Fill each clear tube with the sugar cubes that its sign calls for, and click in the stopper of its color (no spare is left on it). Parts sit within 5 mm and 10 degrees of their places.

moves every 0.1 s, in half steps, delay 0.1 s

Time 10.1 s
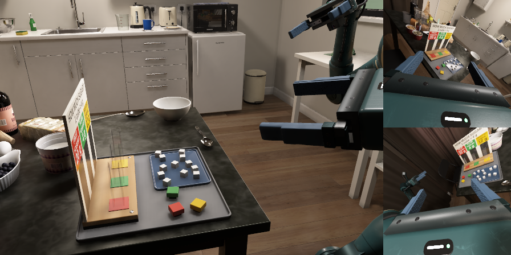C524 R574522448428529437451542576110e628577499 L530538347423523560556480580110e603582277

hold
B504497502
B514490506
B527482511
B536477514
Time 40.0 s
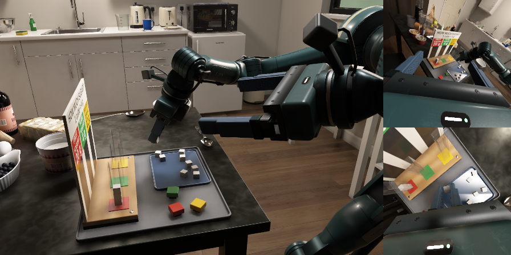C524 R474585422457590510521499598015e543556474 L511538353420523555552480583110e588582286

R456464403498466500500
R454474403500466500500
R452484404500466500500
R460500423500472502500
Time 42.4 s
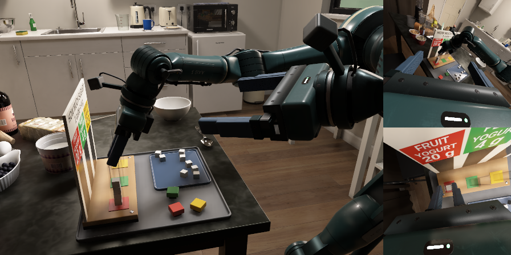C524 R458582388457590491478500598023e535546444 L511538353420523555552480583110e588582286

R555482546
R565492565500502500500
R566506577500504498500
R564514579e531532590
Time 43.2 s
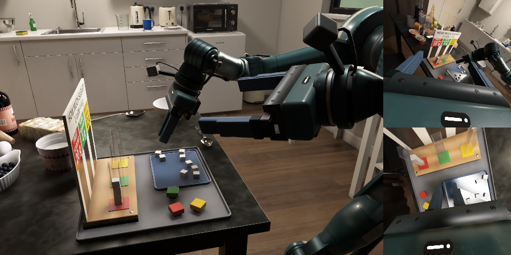C524 R484583418457590492482500598023e545556480 L511537353420523555552480583110e588582286

R548544582
R544550579500502498500
R534560574502504498500
R523568565
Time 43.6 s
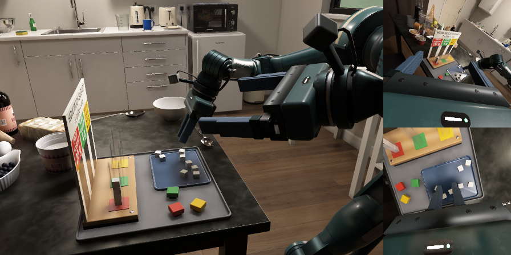C524 R494593435457590493484500599023e559559497 L512537353420523555552480583110e588582286

R507564543500502500500
R496550522
R493530507
R496512502
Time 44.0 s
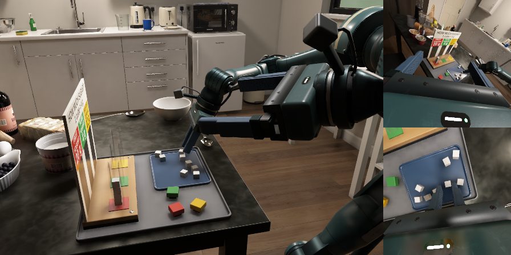C524 R495606443457590494486500599023e567561504 L511538353420523555552480583110e588582286

R498504500
hold
hold
R500500500
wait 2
R494514499
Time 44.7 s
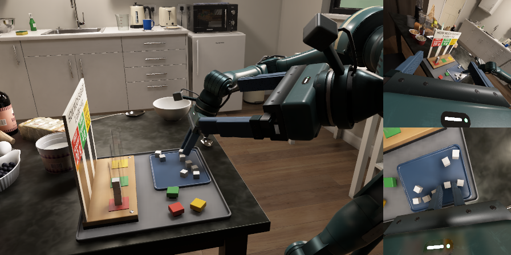C524 R495606443457590494486500599023e567562504 L511537353420523555552480583110e588582286

R488526499500502498500
R488526499
R492516499
R496508500
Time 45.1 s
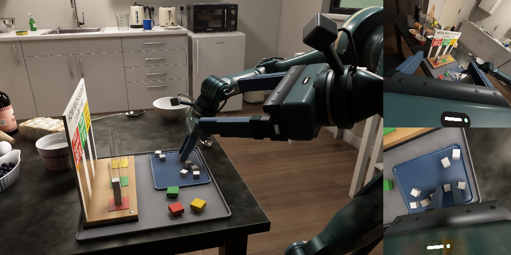C524 R493611443458591495486500599023e566564502 L511538353420523555552480583110e588582286

hold
hold
R500500500500500502490
hold
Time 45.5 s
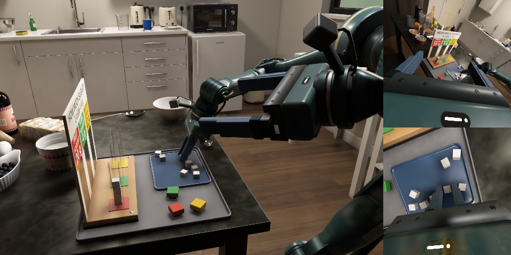C524 R492612443458591495486500599023e566564502 L511537353420523555552480583110e588582286

hold
hold
R500496500
R496474496
R493448489
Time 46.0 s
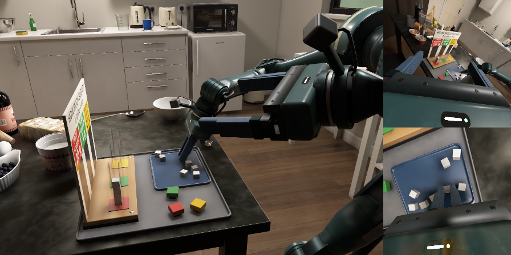C524 R492611443457590494486500599015e566564502 L511538353420523555552480583110e588582286

R485428472500498498500
R475420455500496498500
R466424442
R461434433500498500500
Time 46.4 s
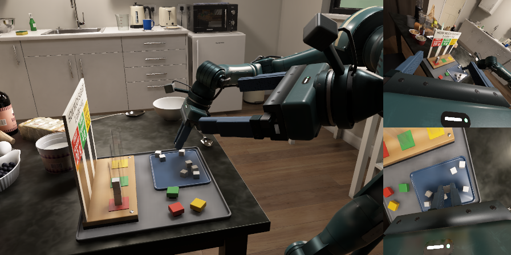C524 R489597437458591494485500599015e560561497 L511538353420523555552480583110e588582286

R457444427500496500500
R454450423
R452456418500498502500
R450462418500498502500
